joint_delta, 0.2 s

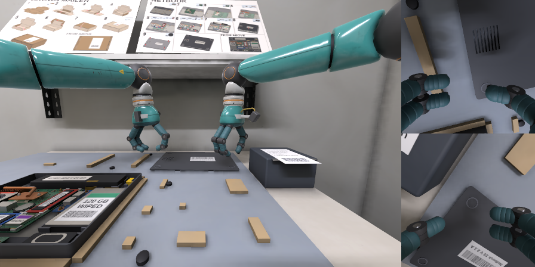R joints 112 45 -79 74 95 -86 -77, 596 -98 854, -1 1 -100, -65 76 2, 50, tips 0 -36 135, 12 32 132, -12 32 132. L joints 98 50 -58 74 -96 92 -61, 620 162 856, 3 -10 -99, -25 -96 9, 38, tips 0 28 129, 12 -28 130, -12 -28 130. Torso joints 390. Base. Head 0 8. Camera 189 0 975, 99 0 -14, 0 -100 0

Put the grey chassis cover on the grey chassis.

R508430489312516512546495t500498502i500499499m500499499 L532413496326500489524508t500505501i500496501m500497500 T502 B500500500
